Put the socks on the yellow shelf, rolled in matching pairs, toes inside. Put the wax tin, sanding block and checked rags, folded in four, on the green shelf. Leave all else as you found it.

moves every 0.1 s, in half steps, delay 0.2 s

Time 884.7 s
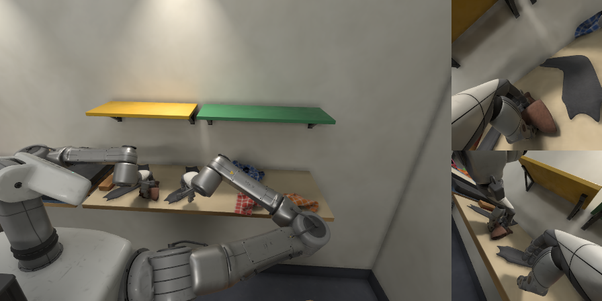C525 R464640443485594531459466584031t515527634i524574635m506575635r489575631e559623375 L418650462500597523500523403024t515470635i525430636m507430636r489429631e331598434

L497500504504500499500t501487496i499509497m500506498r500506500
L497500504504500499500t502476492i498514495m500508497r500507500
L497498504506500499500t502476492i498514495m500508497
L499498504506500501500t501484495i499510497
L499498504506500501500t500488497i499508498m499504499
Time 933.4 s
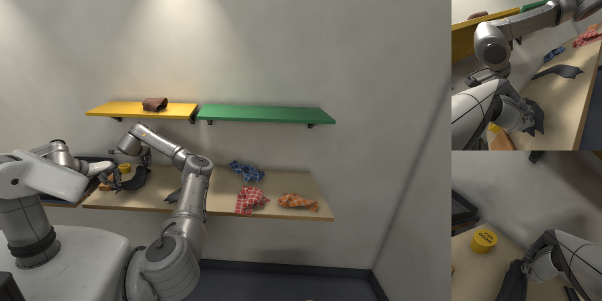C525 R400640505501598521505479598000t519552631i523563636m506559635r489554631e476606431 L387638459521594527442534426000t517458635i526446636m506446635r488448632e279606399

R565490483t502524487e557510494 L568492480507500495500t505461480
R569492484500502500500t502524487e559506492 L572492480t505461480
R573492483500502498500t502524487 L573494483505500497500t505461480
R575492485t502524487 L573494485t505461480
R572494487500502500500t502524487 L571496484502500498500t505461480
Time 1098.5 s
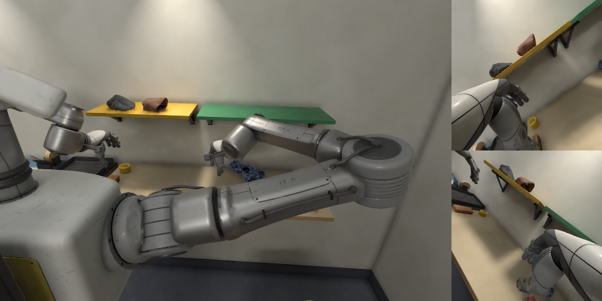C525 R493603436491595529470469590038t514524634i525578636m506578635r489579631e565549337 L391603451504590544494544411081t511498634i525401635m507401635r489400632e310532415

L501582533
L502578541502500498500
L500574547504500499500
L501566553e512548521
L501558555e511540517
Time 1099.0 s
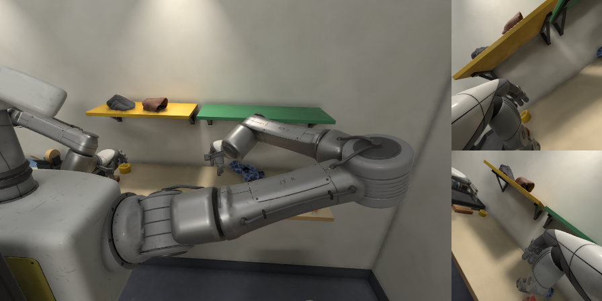C525 R493603436491595529470469590038t514524634i525578636m506578635r489579631e565549337 L392625461503589546494547412081t511498634i525401635m507401635r489400632e314548424

L502548558e512534513
L501540562
L499532571498500500500
L498526579
L496522585496500499500
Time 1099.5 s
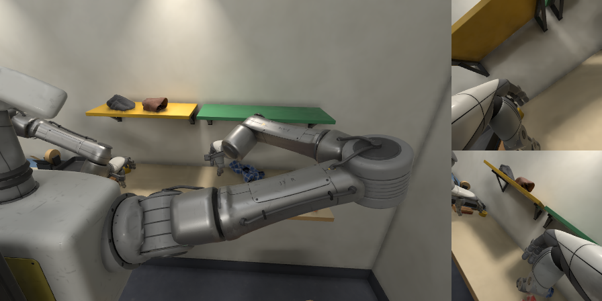C525 R493603436491595529470469590038t514524634i525578636m506578635r489579631e565549337 L393638478503589546494546412081t511498634i525401635m507401635r489400632e317557428

L496520587494500499500
L494514585494500499500
L491512580494500501500
L484508576490500500500
L476506575485500501500
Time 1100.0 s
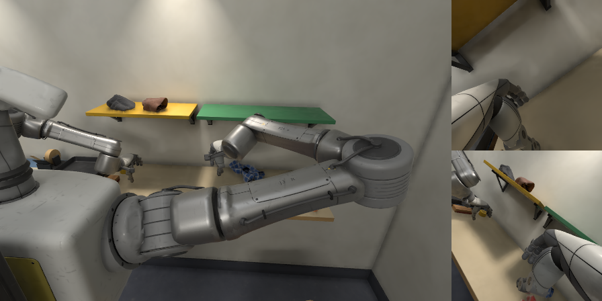C525 R493603436491595529470469590038t514524634i525578636m506578635r489579631e565549337 L392645499503591541494541409081t511498634i525401635m507401635r489400632e321560430

L472502564484500499500
L475498550486500499500
L484494529
hold
hold
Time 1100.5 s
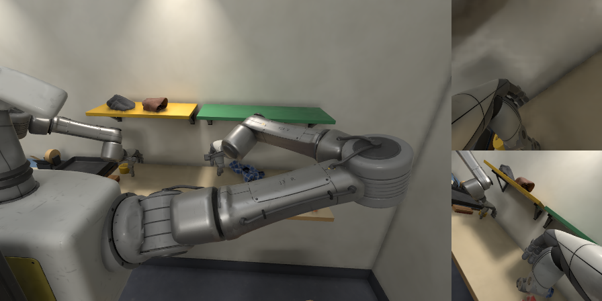C525 R493603436491595529470469590038t514524634i525578636m506578635r489579631e565549337 L387647514502596529493529405081t511498634i525401635m507401635r489400632e324559431

hold
L486500499498500500500e500498500
L473502500e495492497
L461500502496500499500e485498495
L454500503494500499500e483498494
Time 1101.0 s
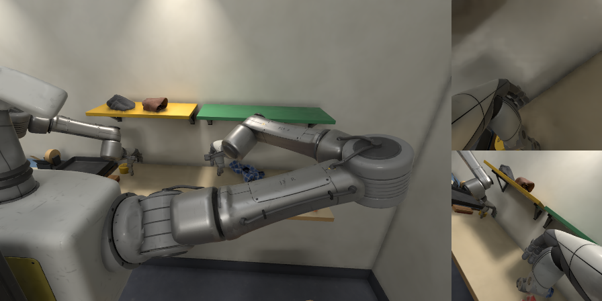C525 R493603436491595529470469590038t514524634i525578636m506578635r489579631e565549337 L384647514502596529493529404081t511498634i525401635m507401635r489400632e323558430

L450502504494500501500e481496492
L452502504496500501500
L461502502496500501500
L469500502496500499500
L484500499
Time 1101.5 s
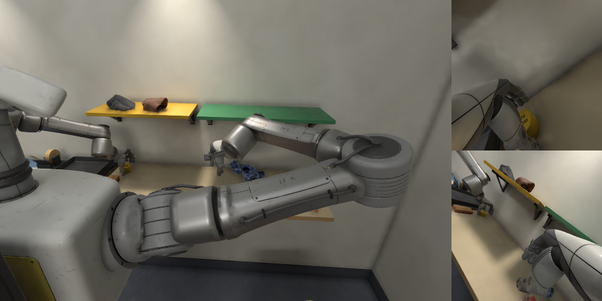C525 R493603436491595529470469590038t514524634i525578636m506578635r489579631e565548337 L374648515502597524493524403081t511498634i525401635m507401635r489400632e318557428

hold
L498498498
hold
Li500502500m500502500r500501500
Lt501496500i500506500m500506500r500505500
L498500498t501493500i500509500m500509500r500508500
Lt502490500i500511500m500511500r500510500
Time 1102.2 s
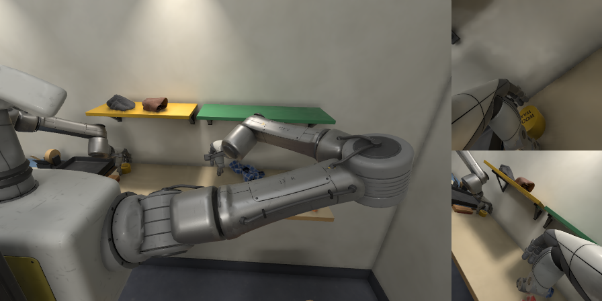C525 R493603436491595529470469590038t514524634i525578636m506578635r489579631e565548337 L371648516502597523493523403080t511498634i525402635m507402635r489400632e316557427

Lt502490500i500511500m500511500r500511500
Lt502490500i500505500m500505500r500506500
Lt501497500i500505500m500505500r500505500
Lt500496500m500502500r500505500
Lt501483498i499512499m500506499r500506500
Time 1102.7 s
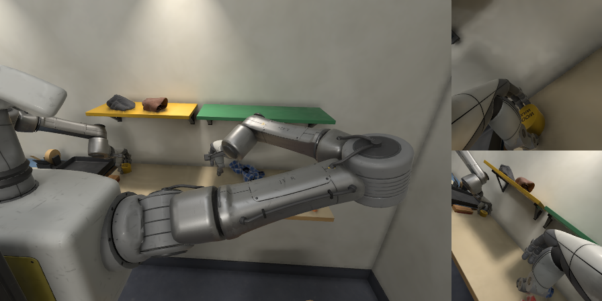C525 R493603436491595529470469590038t514524634i525578636m506578635r489579631e565548337 L371648516502597523493523403055t513486634i525415635m507414635r489414632e316557427

Lt502468493i498518497m500509498
Lt503464491i498520496m499511497
Lt503466491i498521495m499513497
Lt502471493i499519496m500512497r500504500
Lt501476495i499517497m500511498
Lt501480497i499514498m500508499
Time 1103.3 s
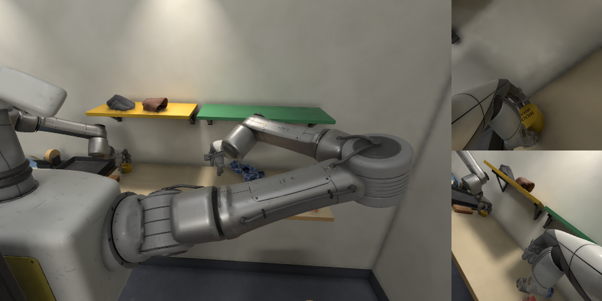C525 R493603436491595529470469590038t514524634i525578636m506578635r489579631e565548337 L371648516502597523493523403051t513483634i525417636m506416635r489420632e316557427

L498500498t500484498i498511498m500507499
Lt500488499i499509499m500506499
Lt500490499i499508499m500505499
Lt500490499i499507499
L498502498t500488499i499508499
Lt500485498i499509499m500506499
Lt500484498i499510499
Lt500483498m500507499
Lt500483498
Lt500484498i499511498
Lt500484498
Lt500485498i499510498
Lt500485498
L503498496t500485499m500506499
L508492493502500500500t500485498
L512486490t500484498
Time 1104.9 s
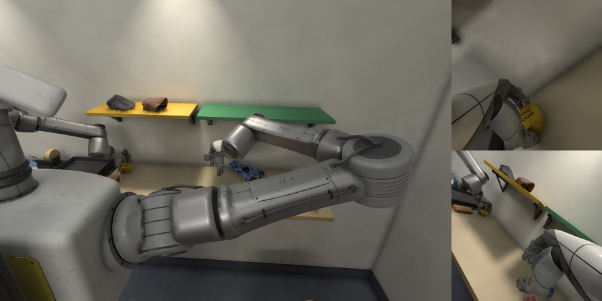C525 R493603436491595529470469590038t514524634i525578636m506578635r489579631e565549337 L371648516502597523493523403052t513485634i525417635m506416636r489424632e317557428

L516482491t500484498
L525484487504500499500t500484498i499509499
L535490479t500485498
L544492466504504501500t500485498
L556492459504506501500t500485498
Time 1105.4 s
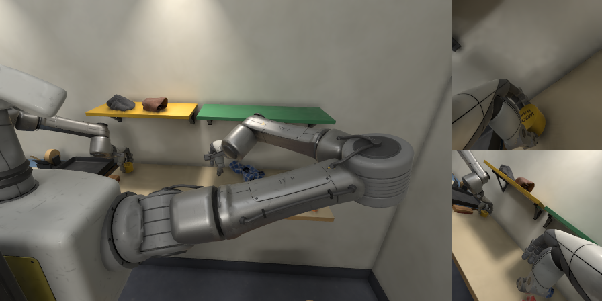C525 R493603436491595529470469590038t514524634i525578636m506578635r489579631e565548337 L376646513502597525493525403052t513485634i525417635m506417636r489424632e318556428

L559494451504506499500t500486498
L558494447502506498500t499486498i499508499
L550492445500506500500t499486498
L547490442500506500500t500485498
L542490437500506500500t499485498
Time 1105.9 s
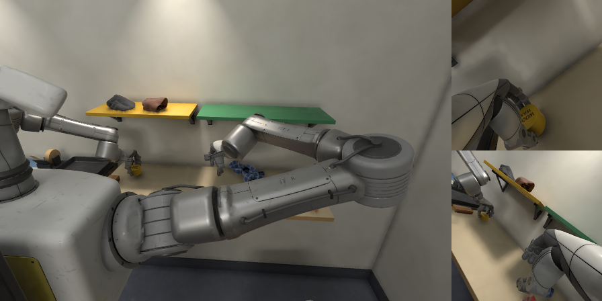C525 R493603436491595529470469590038t514524634i525578636m506578635r489579631e565548337 L391644502504596528489528405052t513486634i525418635m506417636r489424632e321555429

L537490430500506500500t499485498e516488503
L536488426498506500500t499485498
L535486422498506502500t499485498
L533486421498506502500t499485498
L532484425498508500500t499485498
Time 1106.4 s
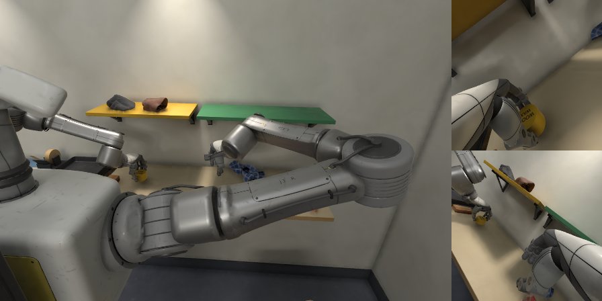C525 R493603436491595529470469590038t514524634i525578636m506578635r489579631e565549337 L403642484505596527484528405052t513486634i525417635m506417636r489424632e324552430

L533480429498508500500t499485498
L532478435498506502500t499485498
L531474441498506502500t499485498
L530468445498508500500t499485498
L528458447498508500500t499485498
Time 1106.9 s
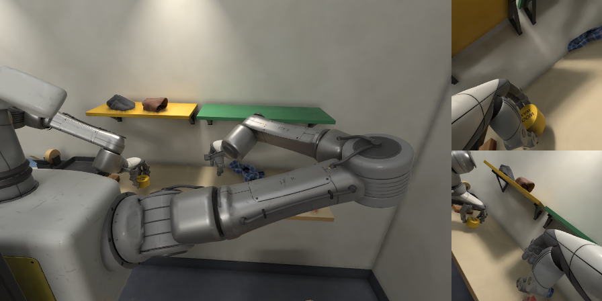C525 R493603436491595529470469590038t514524634i525578636m506578635r489579631e565549337 L412637466506596526478527406052t513486634i525417635m506417636r489424632e329548430

L525448448498508502500t499485498
L527434450496508501500t499485498e517448487
L524428452496508501500t499485498e514444482
L524422456498508500500t499485498e508444479
L524420462498506500500t499485498e509446477
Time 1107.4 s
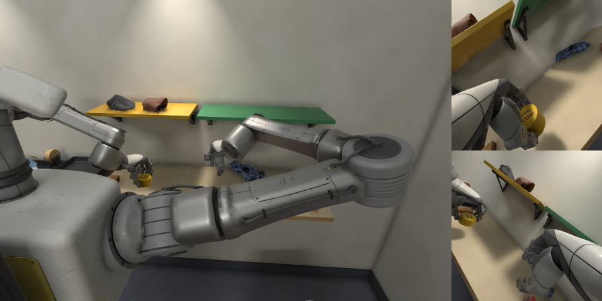C525 R493603436491595529470469590038t514524634i525578636m506578635r489579631e565549337 L420624452507597524471525408052t513486634i525417635m506417636r489424632e333537428

L525418468498506500500t499485498e507446477
L526420475498508502500t499485498
L526424483498508500500t499485498
L527426489500506500500t499485498
L528422496500506500500t499485498
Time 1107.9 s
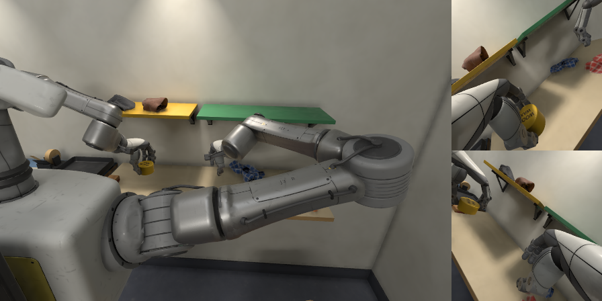C525 R493603436491595529470469590038t514524634i525578636m506578635r489579631e565549338 L427603444508597522464523409052t513486634i525417635m506417636r489424632e335523422

L531420496500508500500t499485498
L533416499500508500500t499485498
L533414499500508498500t499485498
L533414501500508498500t499485498
L533414501500506498500t499485498m501506498e514474482
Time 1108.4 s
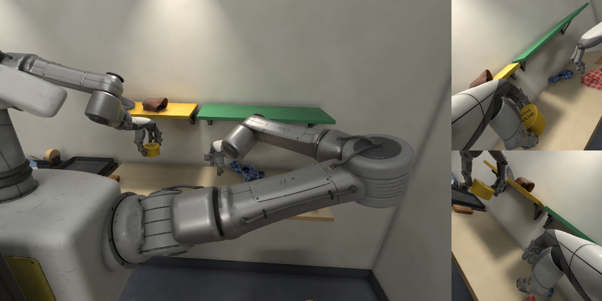C525 R493603436491595529470469590038t514524634i525578636m506578635r489579631e565549338 L436582443509597521459523412052t513486634i525417635m506417636r489424632e336515416

L531418500500506500500t499485498e518476483
L529424500500506500500t498485498e517482489
L524432501500506498500t499485498e516486493
L520440500500506498500t499484498i499509499
L515452499t499484498
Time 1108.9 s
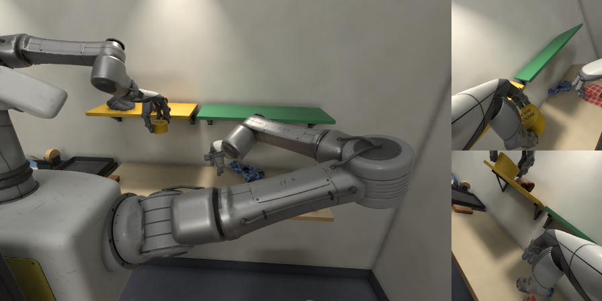C525 R493603436491595529470469590038t514524634i525578636m506578635r489579631e565549338 L445561444511597520454523414052t513486634i525418635m507417635r489424632e340508412

L511464498t499484498
L504480499t499484498
L500492498t499484498
Lt499485498
Lt499485498
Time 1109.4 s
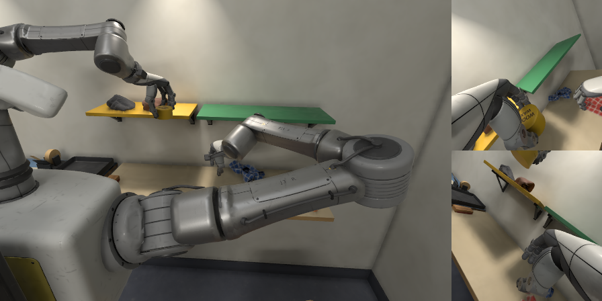C525 R493603436491595529470469590038t514524634i525578636m506578635r489579631e565549338 L448552444511597520452523415052t513486634i525418636m507417635r489424632e342507412

L496498497500502500500t499485498i499508499 B501500500
Lt499485498 B508500500
Lt499485498 B520500500
Lt499485498 B533501500
L498504512t499485498 B540501500
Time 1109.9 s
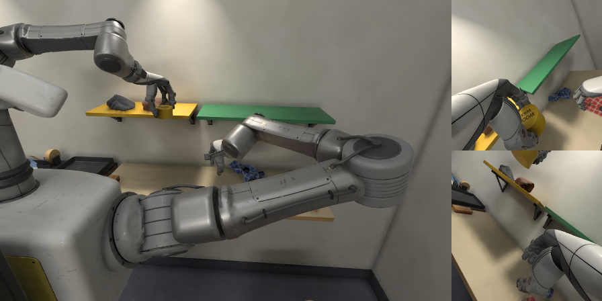C525 R493603439491595530470469590038t514524634i525578636m506578635r489579631e566549341 L448551446512597520451523416052t513486634i525418636m507417635r489424632e342507415

Lt499485498 B541501500
Lt499485498 B535501500
Lt499485498 B523501500
Lt499485498
Lt499485498
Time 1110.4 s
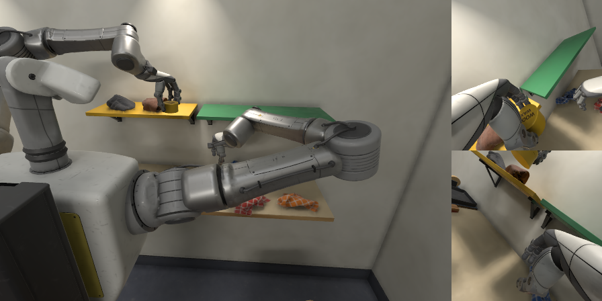C525 R494604460491595529470470591038t514524634i525578636m506578635r489579631e566548359 L449552468512598519451522416052t513486634i525418636m507417635r489424632e343507434

Lt499485498
Lt499485498
Lt499485498
Lt499485498
Lt499485498
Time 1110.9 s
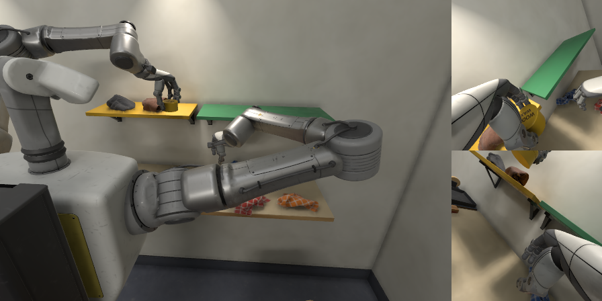C525 R494603458491595529470469590038t514524634i525578636m506578635r489579631e566549360 L449552466511597520451523416052t513486634i525418636m507417635r489424632e343507434

Lt499485498m499506499
Lt499485498
Lt499485498
Lt499485499
L505498507t499485499
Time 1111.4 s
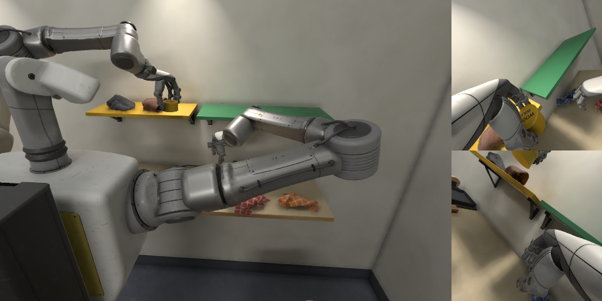C525 R494603458491595529470469590038t514524634i525578636m506578635r489579631e566549360 L449551466512597520451523416052t513486634i525418636m507417635r489424632e343507434

L517496516500502500500t499485499
L530494525t499486498m500505499
L538494535500502500500t499487498i499507499
L542494542500504500500t499488498
L547494547t499487499
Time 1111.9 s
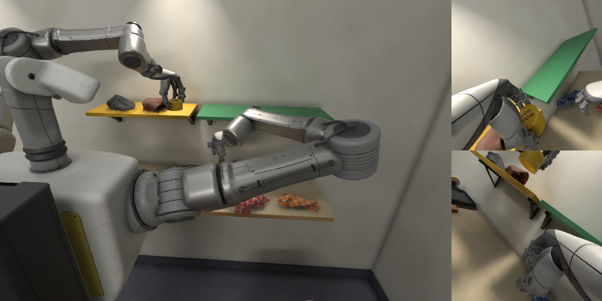C525 R494603458491595529470469590038t514524634i525578636m506578635r489579631e566549360 L455551472511598519450522416052t513486634i525418636m507417635r489424632e349509436

L551492550502504498500t499485498i499508499
L552492552502504498500t499484498
L548494553500504498500t499484498
L546494553500504498500t499484498
L542498552502504498500t499485498
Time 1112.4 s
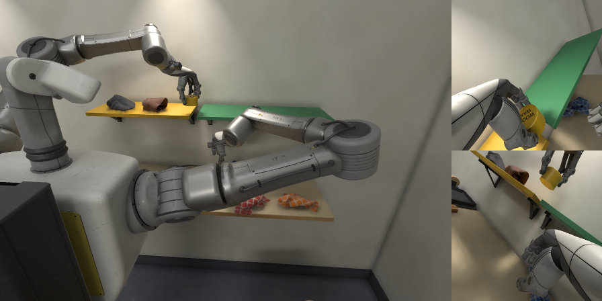C525 R494603458491595529470469590038t514524634i525578636m506578635r489579631e566549360 L469550486511598518447521418052t513486634i525418636m507417635r489424632e363515441

L538500551502504498500t499486499
L536506553t499486499
L535512556502502498500t499486498
L535516558502504498500t499486498
L531518556t499487498i499507499
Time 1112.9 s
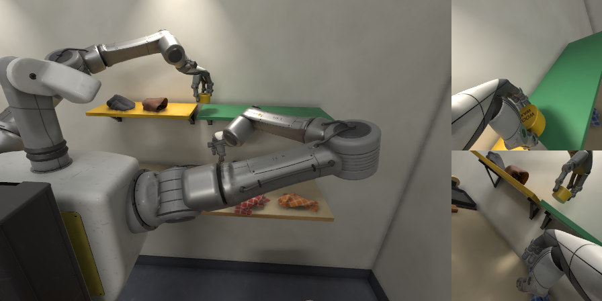C525 R494603458491595529470469590038t514524634i525578636m506578635r489579631e566549360 L479551499512598517444521420052t513486634i525418636m507417635r489424632e375521444

L525518546t499486498
L520514533502502498500t499485498i499508499
L510506519t499485498
Lt499485498
Lt499485498
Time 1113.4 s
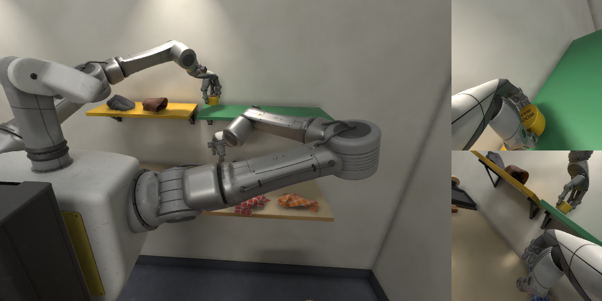C525 R494603459491595529470469590038t514524634i525578636m506578635r489579631e566549360 L487556512512598517442521421052t513486634i525418636m506417635r489424632e389530445

Lt499485498
Lt499485498
L498502498t499485498
L498506498t498485499
L496512497t498485499
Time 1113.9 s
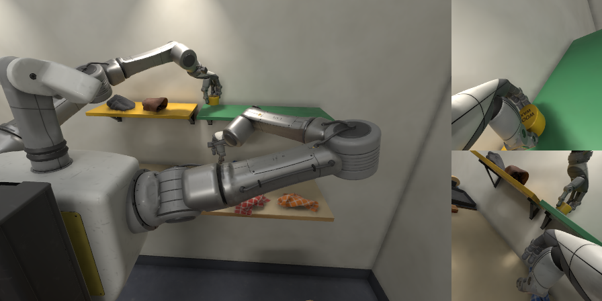C525 R494603458491595529470469590038t514524634i525578636m506578635r489579631e566549360 L487556513513598518442522421052t513486634i525418636m506417635r489424632e390531445

L495514495t498485498
L497514495t498486498
L496510497t498487498i499507499
L496506497t498488499
Lt498487498
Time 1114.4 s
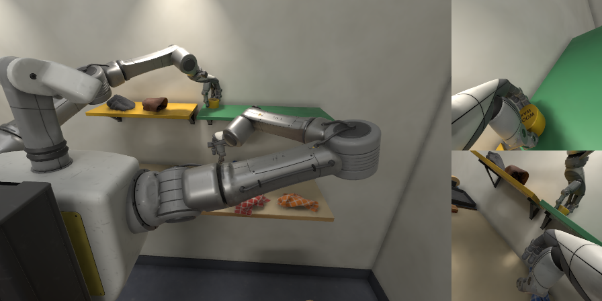C525 R494603459491595529470469590038t514524634i525578636m506578635r489579631e566549360 L487560513513598518443522421052t513486634i525418636m506417635r489424632e389533446

Lt498485498i499508499
Lt498484498
Lt498486498
Lt499494500i500503500m500502500
Lt500501500i500499500m500499500
L497498495r500499500
Lt500501500i500499500m500499500
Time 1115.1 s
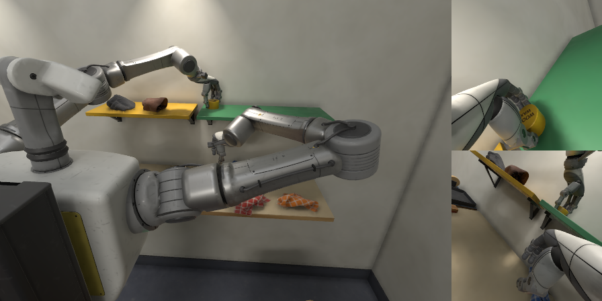C525 R494603458491595529470469590038t514524634i525578636m506578635r489579631e566549360 L487561513513598518442522421053t513486634i525417636m506417636r489424632e388533446

Li500499500m500499500r500498500
Lt500502500i500498500m500498500r500497500
Lt499505500i500494500m500494500r500493500
Lt499507500i500490500m500491500r500487500
Li500491500m500491500r500486500
Lt500502500r500488500
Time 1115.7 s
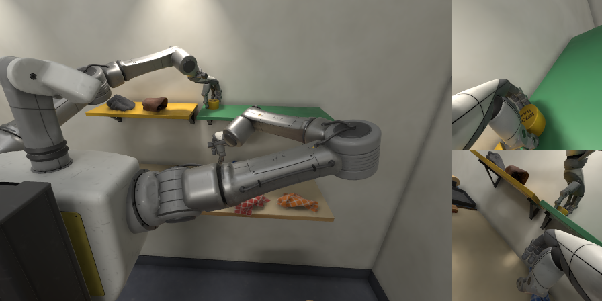C525 R494603458491595529470469590038t514524634i525578636m506578635r489579631e566549360 L487561513513598518442522421062t512491634i525412636m507412636r489418632e388533446

hold
hold
hold
L496488497
L497478495
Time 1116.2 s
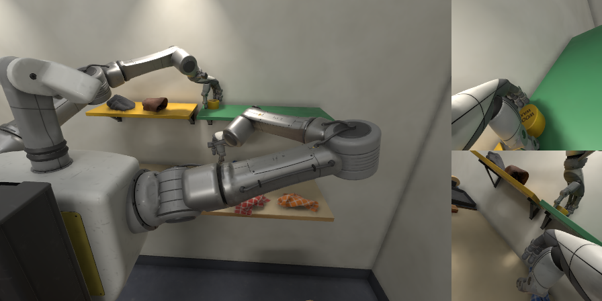C525 R494603458491595529470469590038t514524634i525578636m506578635r489579631e566549360 L487561513513598518442522421073t511494634i525405636m507404636r489404632e388533446

L497470493
L494466491
L483462482500496498500
L473460472500492498500
L469462465500490500500
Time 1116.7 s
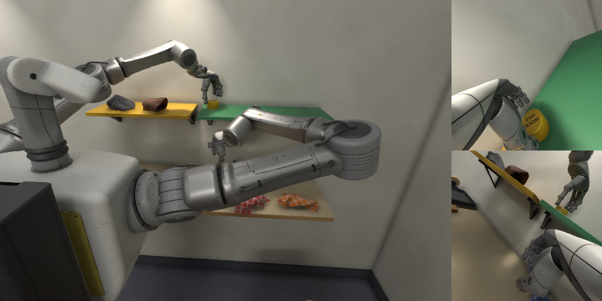C525 R494603458491595529470469590038t514524634i525578636m506578635r489579631e566549360 L486553511513597518443522421073t511494634i525405636m507404636r489404632e388529444

L469468465500492502500
L480480477500494500500
L492492490500498500500
hold
hold
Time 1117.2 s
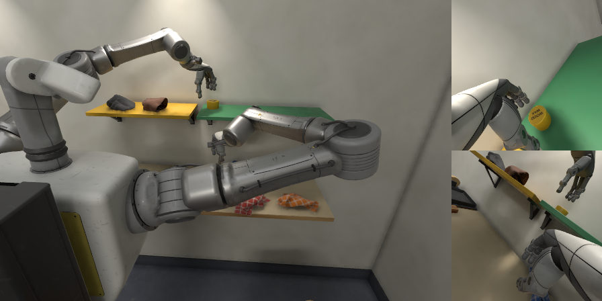C525 R494603458491595529470469590038t514524634i525578636m506578635r489579631e566549360 L480547505512597519449523417073t511494634i525405636m507404636r489404632e381522443

L487498483498496500500
L474496468498494498500
L463496453498492498500
L459496444498490498500
L454498435498486498500
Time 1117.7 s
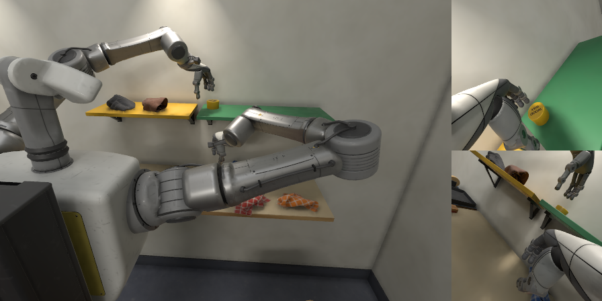C525 R494603458491595529470469590038t514524634i525578636m506578635r489579631e566549360 L476547500513597519452523415073t511494634i525405636m507404636r489404632e375519442

L449498430496484497500
L446498427496484499500
L442498426496484499500e454462474
L440498426495482497500e455462472
L440498428495482497500
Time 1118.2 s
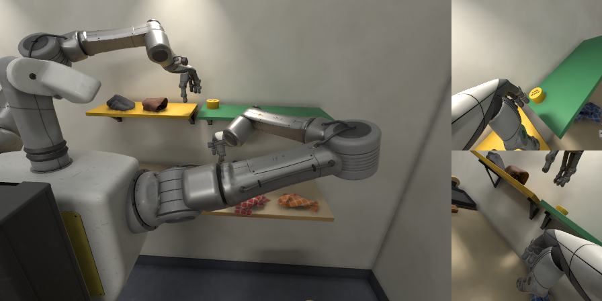C525 R494603458491595529470469590038t514524634i525578636m506578635r489579631e566549360 L464547482513597520465523409073t511494634i525405636m507404636r489404632e361508437

L442498435496480497500
L445498441496480497500
L447500450495480497500
L449502459497478495500
L450510465497476495500
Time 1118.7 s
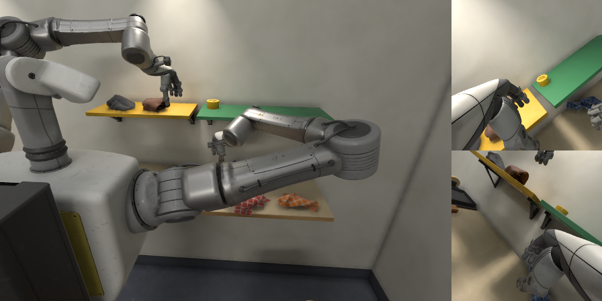C525 R494603458491595529470469590038t514524634i525578636m506578635r489579631e566549360 L449547466514597519482521404073t511494634i525405636m507404636r489404632e350501429

L452522465497476495500
L454536468495474495500
L454546468495470493500
L453554470498468491500e500494492
L453562470498468491500
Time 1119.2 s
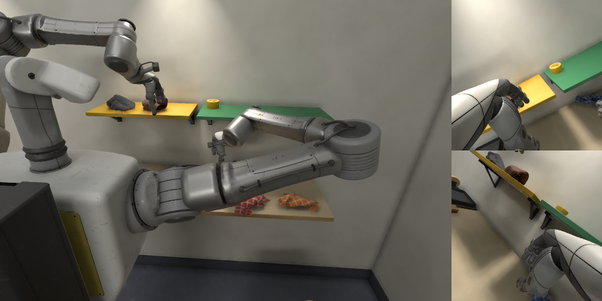C525 R494603458491595529470469590038t514524634i525578636m506578635r489579631e566549360 L437555458516597520507519402073t511494634i525405636m507404636r489404632e344498426

L455568472497468493500
L454572476497466493500
L453574480500466492500
L453576482500466492500
L452572484500468492500e525514518
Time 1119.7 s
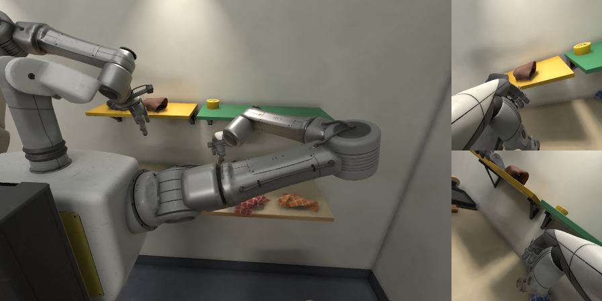C525 R494603458491595529470469590038t514524634i525578636m506578635r489579631e566549360 L425573451517595525537517409073t511494634i525405636m507404636r489404632e346499427

L451568490499468494500
L450562494501468494500
L449560499501468494500
L446556505501470494500
L443556508501470494500
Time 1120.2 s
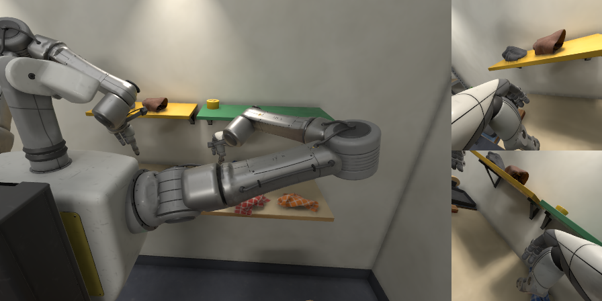C525 R494603458491595529470469590038t514524634i525578636m506578635r489579631e566549360 L412591450516594531564514424073t511494634i525405636m507404636r489404632e351504432

L442556512501468494500
L439554516501466494500e495534525
L439554520503468495500
L438554522503468495500
L440554524503470495500
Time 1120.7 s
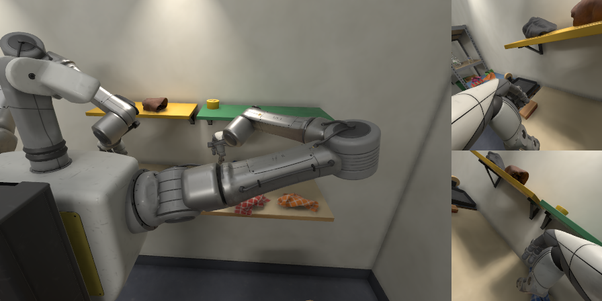C525 R494603458491595529470469590038t514524634i525578636m506578635r489579631e566549360 L397606454512592536583510446073t511494634i525405636m507404636r489404632e349513439

L442552524503470495500
L443550527505472497500
L447548528505476497500
L451546528503480496500
L455544531502480498500
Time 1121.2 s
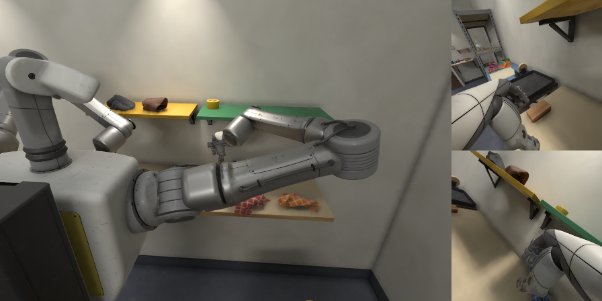C525 R494603459491595529470469590038t514524634i525578636m506578635r489579631e566549360 L383619461507591541594508468073t511494634i525405636m507404636r489404632e343522445

L455544538502482498500
L456544544502484498500
L457544548500486498500
L463540549500486498500e478528508
L469532542502490498500e489522506
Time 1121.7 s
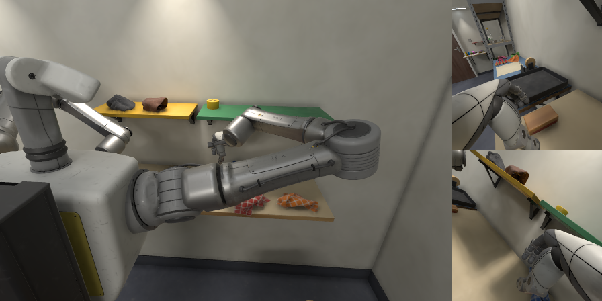C525 R494603459491595529470469590038t514524634i525578636m506578635r489579631e566549360 L370633473501590543599506485073t511494634i525405636m507404636r489404632e334535449

L477522532502492498500
L486510516
hold
hold
hold
